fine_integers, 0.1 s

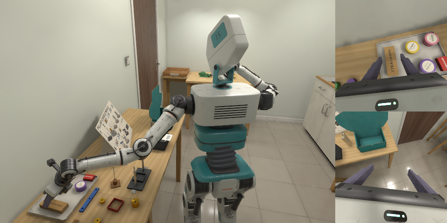R 513 -111 293, 40 40 -82, 71 -71 0, 128. L -184 864 60, 24 52 -82, 91 -42 0, 68. Base. Camera -926 415 810, 90 -11 -42, -12 -99 -1
51289,-11072,29304,-25853,-10683,-8098,12800,-18423,86361,6044,-23003,-14649,-7170,6799,0,0,0

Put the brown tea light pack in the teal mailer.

51291,-11069,29300,-25856,-10681,-8096,12800,-18569,86831,4043,-22847,-14831,-7121,6799,0,2,0
